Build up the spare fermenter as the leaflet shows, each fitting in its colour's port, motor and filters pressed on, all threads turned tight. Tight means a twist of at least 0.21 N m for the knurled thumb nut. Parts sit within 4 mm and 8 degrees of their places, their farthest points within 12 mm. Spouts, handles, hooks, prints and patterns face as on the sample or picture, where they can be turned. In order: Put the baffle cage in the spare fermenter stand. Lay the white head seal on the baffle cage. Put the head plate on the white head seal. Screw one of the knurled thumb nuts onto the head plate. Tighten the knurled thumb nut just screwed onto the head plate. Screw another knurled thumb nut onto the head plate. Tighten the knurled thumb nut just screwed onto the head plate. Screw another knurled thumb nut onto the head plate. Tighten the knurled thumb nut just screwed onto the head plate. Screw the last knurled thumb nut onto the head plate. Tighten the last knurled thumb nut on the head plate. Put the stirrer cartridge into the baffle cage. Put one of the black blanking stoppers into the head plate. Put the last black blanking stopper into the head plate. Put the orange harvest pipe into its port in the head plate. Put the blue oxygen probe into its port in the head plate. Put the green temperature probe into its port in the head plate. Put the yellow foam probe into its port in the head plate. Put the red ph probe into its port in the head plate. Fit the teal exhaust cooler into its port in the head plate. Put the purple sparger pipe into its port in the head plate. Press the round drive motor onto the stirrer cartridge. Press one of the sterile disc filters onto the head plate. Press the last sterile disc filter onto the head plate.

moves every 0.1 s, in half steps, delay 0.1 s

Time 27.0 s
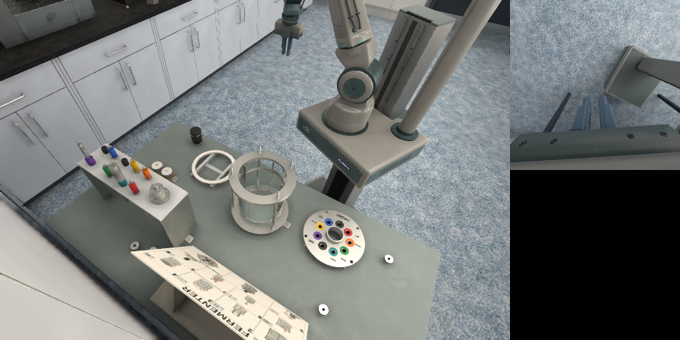C550 R542639538500600500588500452012e547526469

B497500424
B496500427
R500500500 B497500431
B497500435
R498500500 B497500439
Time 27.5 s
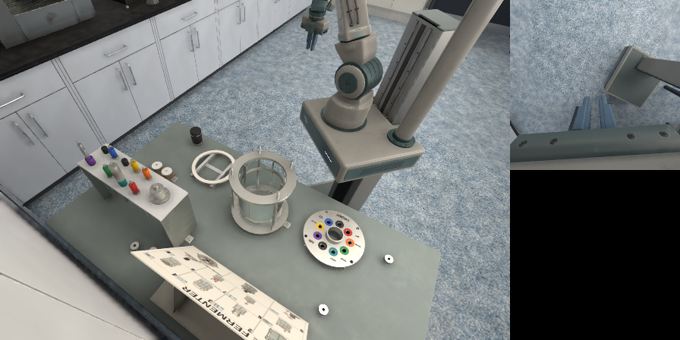C550 R571639550500600500572500430012e557526483

B497500444
B498500448
B498500454
B498500459
B498500464
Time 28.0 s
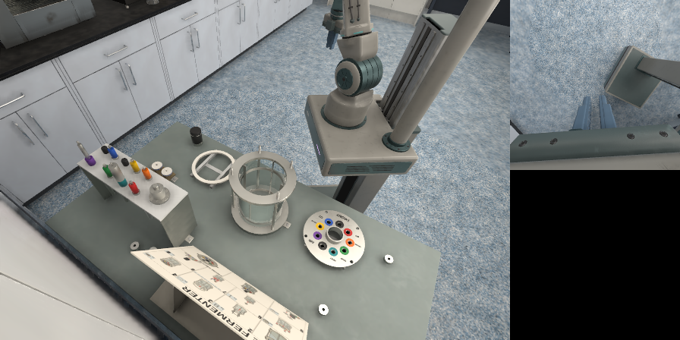C550 R593639554500600500556500417012e566526491

B498500468
R498500500 B499500474
B499500480
B499500486
R498500500 B499500491
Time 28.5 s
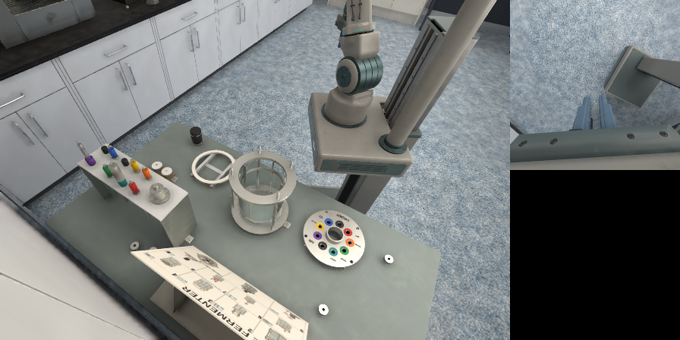C550 R606639554500600500547500412012e572526494

hold
hold
hold
hold
R472504495500498500522 B500500500
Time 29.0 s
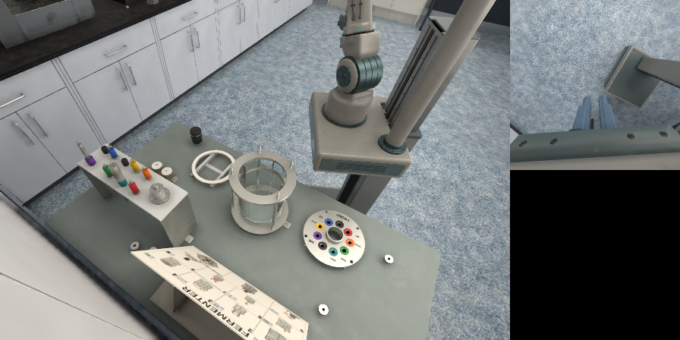C550 R607639554500600500545500411012e573526495

R441510490500496500500
R411514484500494500500
R395518483500492500500
R388520480500492500500
R386520474500492500500
